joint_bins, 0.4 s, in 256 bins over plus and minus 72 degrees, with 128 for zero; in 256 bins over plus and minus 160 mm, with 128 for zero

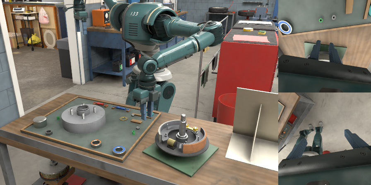R joints -4 123 21 131 -55 80 -135, 302 -286 1188, 0 0 -100, 0 -100 0, 110. L joints 67 96 -84 104 -93 72 -67, 327 514 968, 0 0 -100, -97 -24 0, 25. Torso joints 487. Base. Camera 810 1270 1444, -47 -79 -39, -86 51 0

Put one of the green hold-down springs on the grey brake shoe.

128 128 128 128 128 128 128 255 122 111 126 122 120 121 142 58 128 128 128 128
